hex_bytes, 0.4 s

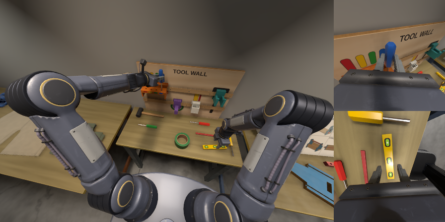R 338 714 327, 0 100 0, 1 0 -100, 45. L -42 383 611, 60 34 72, 76 1 -64, 25. Base. Camera 1548, 0 76 65, 100 0 0

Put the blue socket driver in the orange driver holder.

7F57FA91D80080080097575C7FB834800800800FF0800800800
